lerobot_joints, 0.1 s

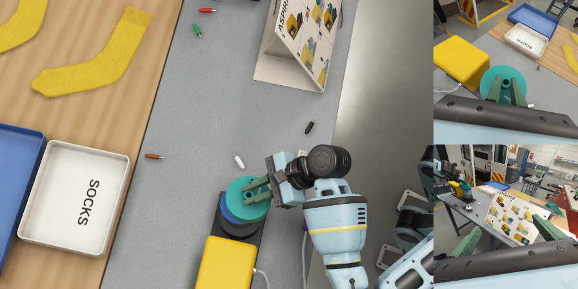R joints 31 51 65 143 -66 88 -19, 308 -340 374, 72 63 -29, 69 -61 39, 110. L joints 90 68 -56 130 -145 101 83, 518 405 205, 63 45 -63, 59 -81 0, 19. Torso joints 396. Base. Camera 381 831 1638, 16 -33 -93, -90 -43 -1
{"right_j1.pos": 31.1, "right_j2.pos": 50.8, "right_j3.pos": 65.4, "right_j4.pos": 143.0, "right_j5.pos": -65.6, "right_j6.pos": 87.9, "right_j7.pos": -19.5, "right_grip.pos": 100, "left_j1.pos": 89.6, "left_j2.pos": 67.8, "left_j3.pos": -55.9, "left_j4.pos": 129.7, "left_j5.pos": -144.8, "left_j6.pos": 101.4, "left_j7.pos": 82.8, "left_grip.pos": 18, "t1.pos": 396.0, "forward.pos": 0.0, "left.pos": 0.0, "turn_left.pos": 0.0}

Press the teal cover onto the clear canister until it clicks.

{"right_j1.pos": 31.1, "right_j2.pos": 50.7, "right_j3.pos": 65.5, "right_j4.pos": 143.0, "right_j5.pos": -65.6, "right_j6.pos": 87.9, "right_j7.pos": -19.5, "right_grip.pos": 100, "left_j1.pos": 88.6, "left_j2.pos": 67.7, "left_j3.pos": -56.3, "left_j4.pos": 127.0, "left_j5.pos": -146.2, "left_j6.pos": 98.4, "left_j7.pos": 81.8, "left_grip.pos": 11, "t1.pos": 396.0, "forward.pos": -0.2, "left.pos": -0.2, "turn_left.pos": 0.0}
